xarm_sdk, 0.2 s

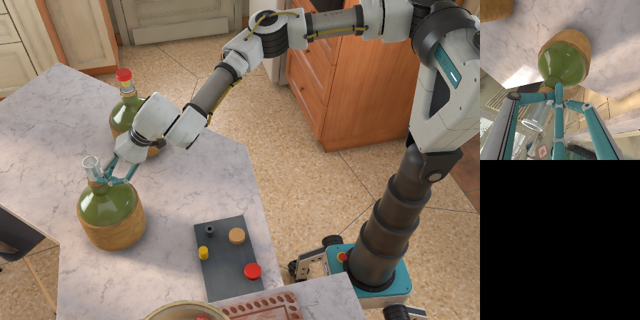R 850 -6 258, 58 0 -81, -1 100 0, 26, tips 0 -9 194, -22 -1 191, 23 -16 188. Base. Camera 549 687 1137, -5 -65 -76, -100 8 0
arm.set_servo_cartesian([849.6, -6.2, 258.0, -179.7, 35.6, -179.5])
arm.set_gripper_position(128)
arm.move_thumb(0.0, -9.0, 194.1)
arm.move_index(-22.0, -1.5, 191.2)
arm.move_middle(22.9, -15.5, 187.9)
base.move(0.0, 0.0, 0.0)

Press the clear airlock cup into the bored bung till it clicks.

arm.set_servo_cartesian([849.0, -11.9, 252.9, -179.8, 35.0, -180.1])
arm.set_gripper_position(145)
arm.move_thumb(0.0, -8.0, 193.1)
arm.move_index(-25.0, -14.5, 186.2)
arm.move_middle(23.8, -13.5, 186.9)
